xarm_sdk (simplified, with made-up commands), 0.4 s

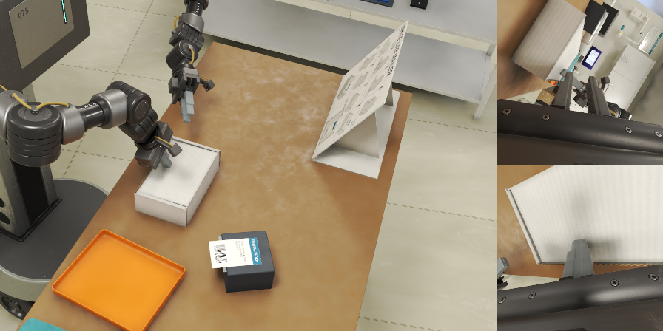R 523 -62 902, 14 35 -93, 10 -93 -34, 0. L 501 90 944, 55 -81 -22, 35 -1 94, 22. Base. Camera 1129 -1028 2067, -25 65 -71, 90 43 7
right.set_servo_cartesian([522.8, -62.4, 901.9, -159.7, -9.5, 2.7])
right.set_gripper_position(0)
left.set_servo_cartesian([500.8, 90.0, 943.7, 103.0, 15.9, 38.0])
left.set_gripper_position(168)
base.move(0.0, 0.0, 0.0)

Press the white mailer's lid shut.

right.set_servo_cartesian([524.6, -65.3, 909.5, -159.0, -9.4, 2.3])
left.set_servo_cartesian([502.3, 87.2, 953.3, 104.2, 15.1, 37.6])
